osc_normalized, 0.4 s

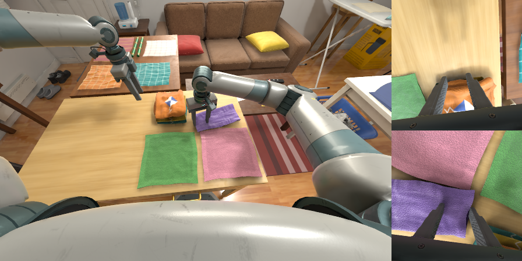R 534 -25 781, 0 -1 -100, -29 96 -1, 58. L 616 277 897, 1 -7 -100, 100 7 0, 44. Base. Head 0 57. Camera 125 1 1339, 54 0 -84, 0 -100 0

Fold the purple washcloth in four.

[-0.018, 0.049, -0.005, -0.007, 0.002, 0.000, -0.04, 0.000, 0.000, 0.000, 0.000, 0.000, 0.000, 0.32, 0.000, 0.000, 0.000, 0.000, 0.000]
